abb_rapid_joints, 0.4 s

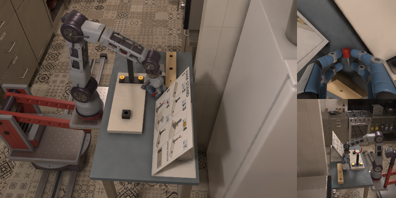R joints 10 1 114 8 61 -157, 732 -44 18, 8 11 -99, -80 60 0, 19, tips 18 -17 147, 18 18 146, -18 18 146, -18 -17 146. Torso joints 138. Base. Camera 784 -1029 1121, -6 64 -76, 100 7 -2
MoveAbsJ [10.2,0.9,114.3,8.1,61.4,-156.6], vmax, fine, tool0;
g_MoveTo 18.8;
Set_thumb [18.2,-17.2,146.7];
Set_index [18.4,17.7,146.3];
Set_middle [-18.4,17.9,146.1];
Set_ring [-18.4,-17.1,146.2];
Set_torso [137.6];
Set_base [0.0,0.0,0.0];

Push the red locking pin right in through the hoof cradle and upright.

MoveAbsJ [10.3,1.0,114.4,8.3,61.4,-156.7], vmax, fine, tool0;
g_MoveTo 0.1;
Set_thumb [18.1,-14.7,146.1];
Set_index [18.4,17.4,146.8];
Set_middle [-18.4,11.6,146.4];
Set_ring [-18.4,-9.7,146.4];
Set_base [-0.1,0.1,0.0];
